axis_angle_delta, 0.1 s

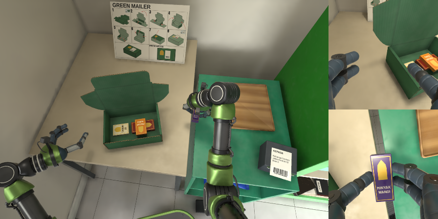R 562 -290 121, 16 -8 -98, -42 -91 1, 25, tips 0 -22 144, 12 20 146, -12 20 146. L 564 215 165, 80 -47 -38, -50 -86 0, 74, tips 0 47 145, 12 -45 147, -12 -45 147. Base. Camera 193 -94 859, 49 -7 -87, -21 -98 -4

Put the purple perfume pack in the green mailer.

right position: 1.4 8.9 -0.1; rotation: 0.06 -0.02 1.00 7.5; gripper: 1.0; thumb: 0.0 1.3 -0.4; index: 0.0 -1.0 -0.3; middle: 0.0 -1.0 -0.3
left position: 0.0 0.0 0.0; rotation: -0.88 -0.08 -0.47 0.1; gripper: 7.5; thumb: 0.0 0.0 0.0; index: 0.0 0.0 0.0; middle: 0.0 0.0 0.0
base: 0.0 0.0 0.0
